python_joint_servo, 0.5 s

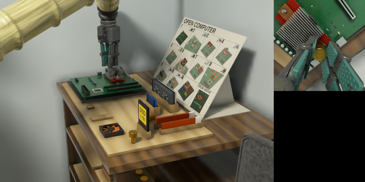R joints 114 9 53 69 -54 -71 -137, 894 38 95, 0 0 -100, -6 100 0, 21. Torso joints 590. Camera -215 -1078 544, 71 62 -35, 66 -76 -1
arm.servo_j([1.982, 0.153, 0.921, 1.205, -0.950, -1.238, -2.391])
arm.gripper.move(0.021)
torso.move(0.590)

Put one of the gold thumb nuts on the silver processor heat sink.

arm.servo_j([2.059, 0.086, 0.761, 1.209, -0.788, -1.157, -1.380])
arm.gripper.move(0.000)
